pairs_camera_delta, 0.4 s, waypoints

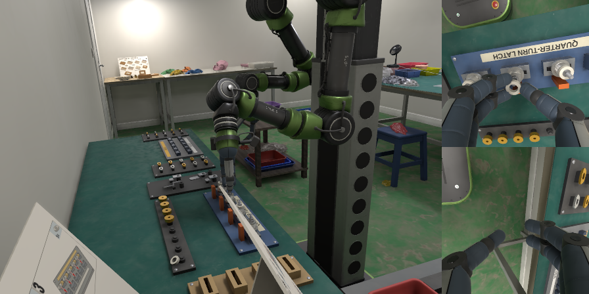R 76 -28 1357, -37 93 8, -81 -28 -52, 26, tips 0 -22 145, 12 21 147, -12 21 147. L 23 98 888, 6 93 36, 5 36 -93, 9, tips 0 13 145, 12 -13 146, -12 -11 147. Base. Camera 450, -6 -95 -31

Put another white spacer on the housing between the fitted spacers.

R: position x=+0 y=+0 z=+0 grip=-1 index index_x=+0 index_y=+0 index_z=+0 middle middle_x=+0 middle_y=+0 middle_z=+0 | L: position x=+0 y=+6 z=+1 rotation rx=+0.5 ry=-0.3 rz=+0.9 grip=-9 thumb thumb_x=+0 thumb_y=-9 thumb_z=-3 index index_x=+0 index_y=+6 index_z=-2 middle middle_x=+0 middle_y=+8 middle_z=-3 | base forward=+0 left=+0 turn_left=+0.0
